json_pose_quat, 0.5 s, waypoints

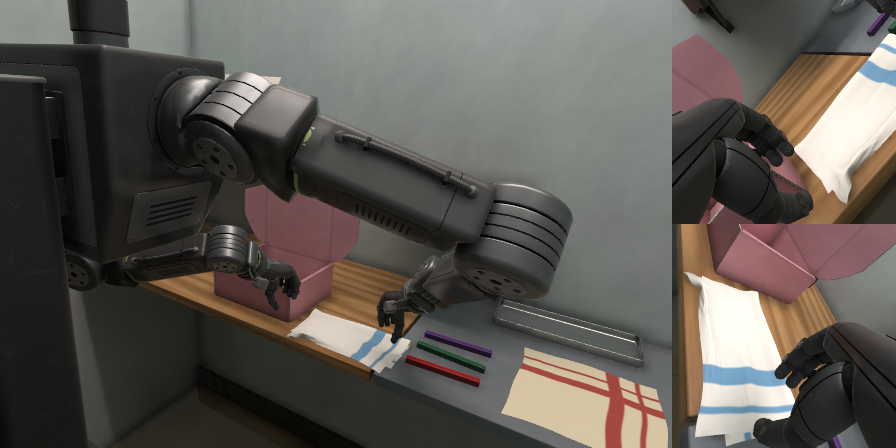R 427 -281 82, 10 11 -99, 65 75 15, 37, tips 13 14 104, 17 64 105, 3 64 105, -10 65 102, -23 66 92. L 375 -59 101, 26 0 -97, -94 22 -26, 33, tips 13 -17 104, 18 -62 105, 3 -62 105, -11 -62 102, -23 -64 92. Base. Camera -299 -541 528, 84 46 -29, 50 -86 7
{"right": {"position": [0.427, -0.281, 0.082], "rotation": [0.026, 0.349, 0.934, 0.070], "gripper": 0.037, "thumb": [0.013, 0.014, 0.104], "index": [0.017, 0.064, 0.105], "middle": [0.003, 0.064, 0.105], "ring": [-0.010, 0.065, 0.102], "little": [-0.023, 0.066, 0.092]}, "left": {"position": [0.375, -0.059, 0.101], "rotation": [0.103, -0.620, 0.773, -0.082], "gripper": 0.033, "thumb": [0.013, -0.017, 0.104], "index": [0.018, -0.062, 0.105], "middle": [0.003, -0.062, 0.105], "ring": [-0.011, -0.062, 0.102], "little": [-0.023, -0.064, 0.092]}, "base": [0.000, 0.000, 0.000]}

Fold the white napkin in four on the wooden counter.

{"right": {"position": [0.459, -0.263, 0.045], "rotation": [0.000, 0.049, 0.999, 0.013]}, "left": {"position": [0.376, -0.059, 0.101], "thumb": [0.013, -0.016, 0.104], "index": [0.017, -0.063, 0.105], "ring": [-0.011, -0.063, 0.103], "little": [-0.024, -0.063, 0.092]}}
